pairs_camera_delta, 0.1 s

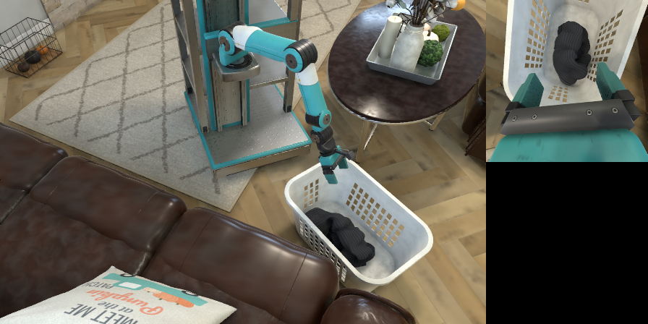R 380 45 1545, 43 82 39, -57 58 -59, 92. Camera 1627, -2 -65 -76

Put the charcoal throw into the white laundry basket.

done
